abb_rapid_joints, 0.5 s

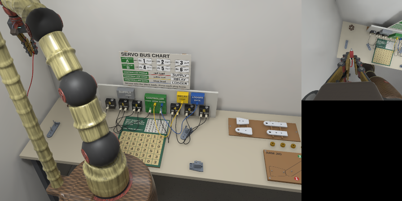R joints -53 19 17 61 -6 74 35, 475 543 607, 16 5 -99, 32 -95 1, 12. Torso joints 359. Base. Camera -543 -373 1264, 74 24 -63, 27 -96 -5
MoveAbsJ [-52.8,18.8,17.2,61.4,-6.0,74.3,35.3], vmax, fine, tool0;
g_MoveTo 11.8;
Set_torso [358.7];
Set_base [0.0,0.0,0.0];

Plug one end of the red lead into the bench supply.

MoveAbsJ [-45.0,6.8,21.1,73.8,-3.9,69.2,22.3], vmax, fine, tool0;
g_MoveTo 0.0;
